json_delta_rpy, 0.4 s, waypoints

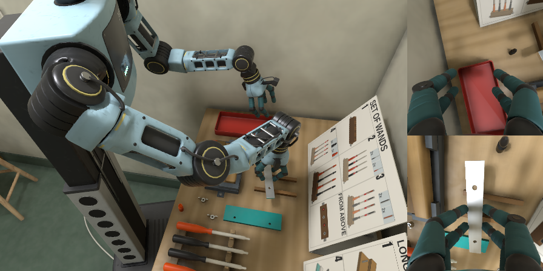R 487 -82 65, -10 1 -99, 98 -16 -10, 22, tips 18 -19 131, 19 19 131, -19 19 131, -19 -19 131. L 537 172 131, 39 -13 -91, -54 -83 -11, 62, tips 19 39 131, 19 -39 131, -19 -39 131, -19 40 131. Base. Camera 276 -602 837, 1 69 -73, 99 -10 -7

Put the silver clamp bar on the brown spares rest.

{"right": {"position": {"x": 4.6, "y": -3.7, "z": -40.2}, "rotation": {"roll": -0.2, "pitch": -1.0, "yaw": 2.0}, "grip": 0.06, "thumb": {"thumb_x": 0.0, "thumb_y": 6.9, "thumb_z": -1.9}, "index": {"index_x": 0.0, "index_y": -12.3, "index_z": -3.9}, "middle": {"middle_x": 0.0, "middle_y": -12.2, "middle_z": -3.7}, "ring": {"ring_x": 0.0, "ring_y": 10.0, "ring_z": -3.0}}, "left": {"position": {"x": 0.0, "y": 0.4, "z": -0.2}, "thumb": {"thumb_x": 0.0, "thumb_y": 0.3, "thumb_z": -0.8}, "index": {"index_x": 0.0, "index_y": 0.1, "index_z": 0.1}, "middle": {"middle_x": 0.0, "middle_y": 0.1, "middle_z": 0.1}, "ring": {"ring_x": 0.0, "ring_y": 0.1, "ring_z": -0.8}}, "base": {"forward": 0.3, "left": 0.3, "turn_left": 0.0}}
